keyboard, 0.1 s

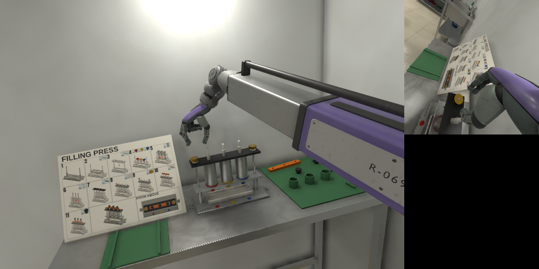R -56 247 740, 1 100 0, -99 0 16, 42, tips 15 19 122, 23 76 123, 6 76 123, -9 32 78, -18 32 70. Base. Camera 1366, -4 29 96, 99 14 0

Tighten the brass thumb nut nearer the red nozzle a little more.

> a4 f13 s1 q2 x1
